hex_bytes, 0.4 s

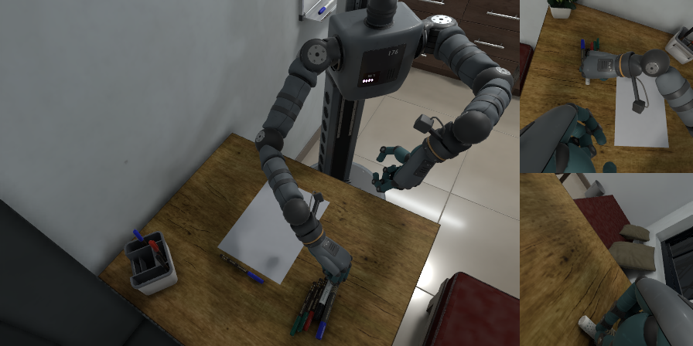R 117 880 330, -6 96 -27, 89 -8 -45, 0, tips 14 37 123, 18 48 125, 6 44 68, -10 41 61, -21 40 55. L 221 662 511, -51 57 65, 28 -60 75, 12, tips 18 -27 107, 18 -66 108, 6 -43 74, -10 -40 66, -22 -39 59. Camera 1656, -6 79 61, 100 8 0

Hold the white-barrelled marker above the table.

9317FF7AE800800800FFF7FF7F17FE800800800800800800800800800800800800800800800800800800DE5800800800800800800800800800800800800800800800
